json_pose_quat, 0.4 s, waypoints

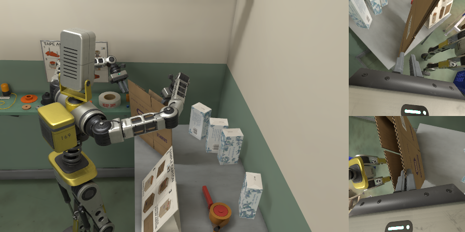R 501 -75 386, -20 45 -87, 98 0 -22, 3. L 483 273 307, 2 -74 -67, -100 -3 0, 16. Base. Camera -539 -1293 1400, 56 61 -56, 76 -65 7
{"right": {"position": [0.501, -0.075, 0.386], "rotation": [0.239, -0.703, -0.664, -0.086], "gripper": 0.003}, "left": {"position": [0.483, 0.273, 0.307], "rotation": [0.284, 0.655, -0.636, 0.292], "gripper": 0.016}, "base": [0.000, 0.000, 0.000]}

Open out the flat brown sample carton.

{"right": {"position": [0.505, -0.075, 0.384], "rotation": [0.243, -0.703, -0.663, -0.086], "gripper": 0.000}, "left": {"position": [0.486, 0.273, 0.305], "rotation": [0.286, 0.656, -0.636, 0.291]}, "base": [0.063, 0.000, 0.000]}
